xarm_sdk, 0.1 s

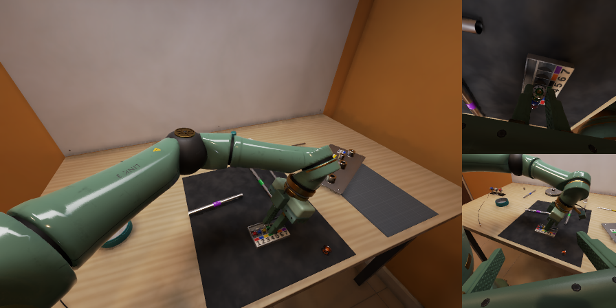R 372 -188 216, 27 90 -35, 96 -21 19, 110. L 493 75 30, -32 29 -90, -68 -74 1, 20. Base. Camera 195 40 471, 72 37 -59, 46 -89 0
right.set_servo_cartesian([371.9, -188.4, 216.4, 150.8, -66.7, 104.7])
right.set_gripper_position(850)
left.set_servo_cartesian([493.2, 74.8, 29.8, 179.6, 25.8, -42.7])
left.set_gripper_position(151)
base.move(0.0, 0.0, 0.0)

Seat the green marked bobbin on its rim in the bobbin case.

right.set_servo_cartesian([371.9, -188.3, 216.4, 150.8, -66.7, 104.8])
left.set_servo_cartesian([492.8, 75.5, 27.8, 179.6, 25.8, -42.7])
left.set_gripper_position(120)
base.move(0.0, 0.2, 0.0)
